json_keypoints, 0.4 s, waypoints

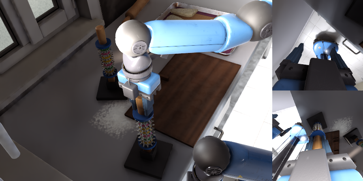R 655 102 265, 0 0 -100, 89 -46 0, 28. L 488 257 82, 0 0 -100, 0 -100 0, 94. Base. Camera 550 561 818, 17 -67 -72, -98 -14 -10
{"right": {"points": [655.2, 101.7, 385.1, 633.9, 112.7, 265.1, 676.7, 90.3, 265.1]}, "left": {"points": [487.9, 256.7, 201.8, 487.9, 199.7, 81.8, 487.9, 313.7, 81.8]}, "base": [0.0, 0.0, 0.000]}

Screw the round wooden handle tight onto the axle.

{"right": {"points": [655.7, 101.9, 384.8, 653.5, 111.6, 264.8, 657.5, 91.6, 264.8]}, "left": {"points": [487.9, 256.6, 201.7, 487.9, 199.6, 81.7, 487.9, 313.6, 81.7]}, "base": [-0.1, 0.3, 0.000]}
